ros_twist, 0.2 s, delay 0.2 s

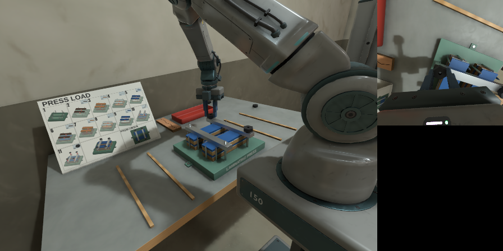R -34 -475 116, 1 0 -100, -48 88 0, 30. Base. Camera 416 104 404, -45 -79 -42, -84 53 -10

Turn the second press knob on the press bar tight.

twist: {linear: {x: 0.000, y: 0.000, z: 0.000}, angular: {x: 0.00, y: 0.01, z: -1.91}}
gripper: {position: 0.016}
cmd_vel: {linear: {x: 0.000, y: 0.000}, angular: {z: 0.00}}
